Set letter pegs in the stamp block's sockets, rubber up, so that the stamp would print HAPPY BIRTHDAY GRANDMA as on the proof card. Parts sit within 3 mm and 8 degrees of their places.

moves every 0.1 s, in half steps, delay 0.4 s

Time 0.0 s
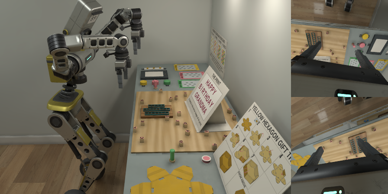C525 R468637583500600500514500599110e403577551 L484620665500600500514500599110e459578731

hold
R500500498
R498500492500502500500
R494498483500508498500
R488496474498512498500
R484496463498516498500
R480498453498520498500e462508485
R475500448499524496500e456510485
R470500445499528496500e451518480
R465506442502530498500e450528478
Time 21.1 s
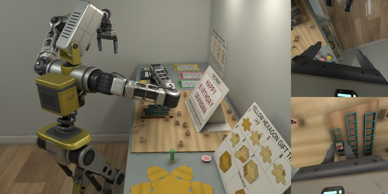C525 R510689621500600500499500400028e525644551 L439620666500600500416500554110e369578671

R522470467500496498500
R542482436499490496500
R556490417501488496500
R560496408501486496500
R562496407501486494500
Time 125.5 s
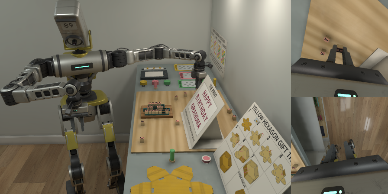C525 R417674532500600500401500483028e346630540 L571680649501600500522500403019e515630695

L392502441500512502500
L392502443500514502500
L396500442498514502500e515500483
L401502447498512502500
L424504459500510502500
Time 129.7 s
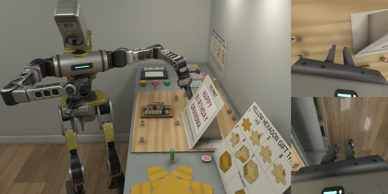C525 R417674532500600500401500483028e345629540 L568681625534593485459500409024e515631695

L610506432479532478500
L593510437482528481500
L566516453487518484500
L539516473492510489500
L516512488
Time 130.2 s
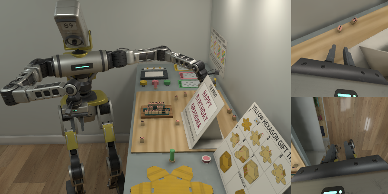C525 R417674532500600500401500483028e345630540 L601681612545579459433499426024e525629680

L504506497
L500504500
hold
hold
hold
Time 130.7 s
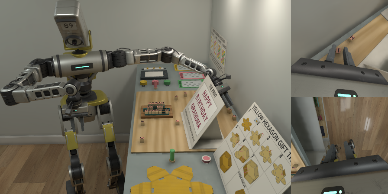C525 R417674532500600500401500483028e346630540 L614685603546571447424500435024e529627669

hold
L500514500500498498500
L500528500498496498500
L500534500498496500500
L500528500
L500518500
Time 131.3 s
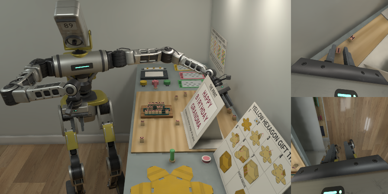C525 R417674532500600500401500483028e346630540 L614686603547571447424501435024e529627669

L500508500502500500488
hold
hold
L500500500
L500498500500500500495
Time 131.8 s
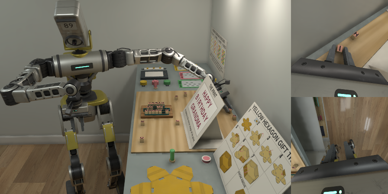C525 R417674532500600500401500483028e346630540 L614692603548571447426500433015e530627666

L500484500
L496468501498502500500
L480454500498516500500
L459448498500532500500
L436456505500542500500
L418470517500546502500
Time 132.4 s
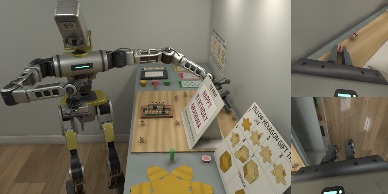C525 R417674532500600500401500483028e346630540 L614689603547571447425500434015e529627668

L409484532500540500500
L404492541500530500500
L401496545500524500500
L401496545500524502500
L400496538498524502500
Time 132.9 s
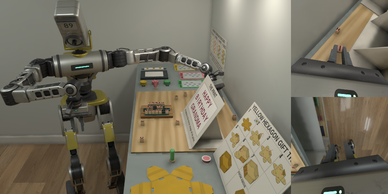C525 R417674532500600500401500483028e346630540 L596679607526571434407500463015e523631684

L396496530500524502500e444510557
L393496518500524502500e450510545
L395498504500522502500e455504538
L399498485498520502500e468498525
L405502467500520502500e482500514
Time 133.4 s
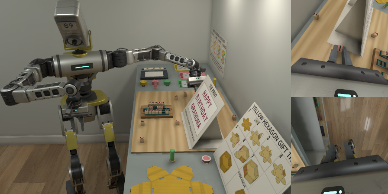C525 R417674532500600500401500483028e346630540 L569678617512571430401501484015e508634703

L409506448500522502500
L414508430500522500500
L422510420500524500500
L427514415500524502500e552496454
L432514412498524502500
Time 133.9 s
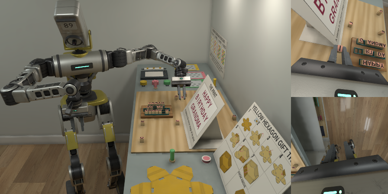C525 R417674532500600500401500483028e346630540 L543678612497571430400500504015e501634708

L439516413498524500500
L447530423500520500500
L459540441500516500500
L477544468
L492540491
